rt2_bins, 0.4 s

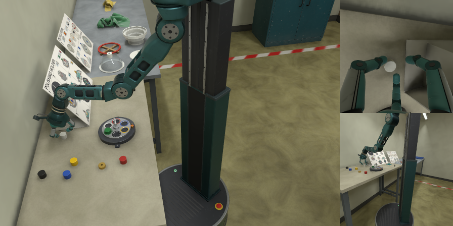R 481 -389 45, -1 -37 -93, -88 -44 19, 50, tips 0 -33 153, 29 17 152, -29 17 153. Base. Camera 761 757 1018, -50 -57 -65, -73 68 -4

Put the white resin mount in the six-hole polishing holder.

0 128 128 119 128 128 128 168 128 128 128 128 128 128 128 128 128 128 128 128
